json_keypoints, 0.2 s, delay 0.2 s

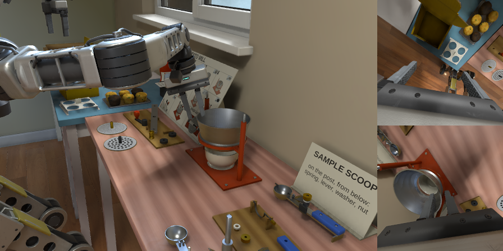R 465 -348 164, 21 -16 -96, -77 58 -27, 24. L 380 420 299, 0 0 -100, 16 -99 0, 110. Base. Camera -92 -1003 494, 58 71 -39, 78 -63 1
{"right": {"points": [439.2, -329.1, 279.4, 482.0, -361.0, 169.7, 447.7, -335.3, 157.9]}, "left": {"points": [380.3, 420.0, 419.4, 390.4, 355.4, 299.6, 369.7, 483.7, 299.2]}, "base": [0.0, 0.0, 0.000]}

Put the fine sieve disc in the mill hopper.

{"right": {"points": [431.5, -263.9, 296.7, 471.7, -294.2, 185.0, 433.1, -265.3, 174.2]}, "left": {"points": [380.4, 420.1, 419.5, 390.5, 355.5, 299.7, 369.8, 483.8, 299.3]}, "base": [-0.1, 0.0, 0.000]}
